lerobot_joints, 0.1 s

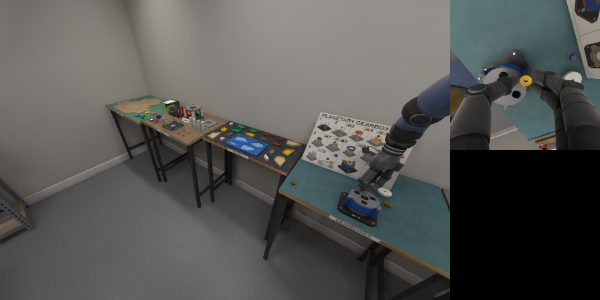R joints -19 144 -33 114 -18 27 -153, 510 -716 96, 0 1 -100, 16 -99 -1, 23, tips 0 -24 176, 15 22 178, -15 22 178. Torso joints 580. Base. Camera 141 -24 614, 82 -15 -56, -18 -98 -1
{"j1.pos": -19.3, "j2.pos": 143.9, "j3.pos": -33.5, "j4.pos": 114.4, "j5.pos": -18.1, "j6.pos": 27.0, "j7.pos": -152.8, "grip.pos": 15, "thumb_x.pos": 0.0, "thumb_y.pos": -23.6, "thumb_z.pos": 176.5, "index_x.pos": 15.2, "index_y.pos": 21.8, "index_z.pos": 177.6, "middle_x.pos": -15.2, "middle_y.pos": 22.3, "middle_z.pos": 178.2, "t1.pos": 579.6, "forward.pos": 0.0, "left.pos": 0.0, "turn_left.pos": 0.0}

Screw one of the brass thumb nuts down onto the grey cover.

{"j1.pos": -19.2, "j2.pos": 143.7, "j3.pos": -33.3, "j4.pos": 114.3, "j5.pos": -18.5, "j6.pos": 27.1, "j7.pos": -151.4, "grip.pos": 11, "thumb_x.pos": 0.0, "thumb_y.pos": -18.6, "thumb_z.pos": 176.5, "index_x.pos": 15.2, "index_y.pos": 17.8, "index_z.pos": 177.6, "middle_x.pos": -15.2, "middle_y.pos": 17.3, "middle_z.pos": 178.1, "t1.pos": 579.6, "forward.pos": -0.1, "left.pos": 0.0, "turn_left.pos": 0.0}
